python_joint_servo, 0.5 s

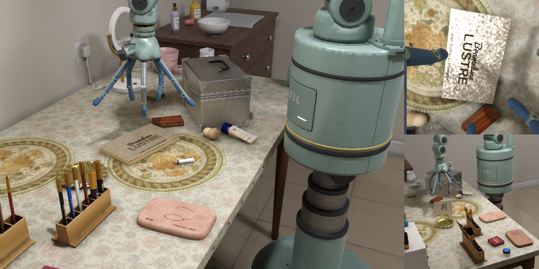R joints 28 19 -2 20 5 14 79, 505 -219 131, 4 0 -100, -28 -96 -1, 113, tips 0 -63 192, 132 -43 171, 37 51 192, -37 51 192, -132 -43 171. Torso joints 207. Camera 782 927 623, -33 -83 -45, -93 36 1
arm.servo_j([0.487, 0.325, -0.043, 0.343, 0.094, 0.252, 1.374])
arm.gripper.move(0.113)
arm.move_thumb(0.000, -0.063, 0.192)
arm.move_index(0.132, -0.043, 0.171)
arm.move_middle(0.037, 0.051, 0.192)
arm.move_ring(-0.037, 0.051, 0.192)
arm.move_little(-0.132, -0.043, 0.171)
torso.move(0.207)

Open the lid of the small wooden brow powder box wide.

arm.servo_j([0.696, 0.351, -0.088, 0.341, 0.167, 0.227, 2.148])
arm.move_index(0.137, -0.045, 0.166)
arm.move_little(-0.137, -0.045, 0.166)
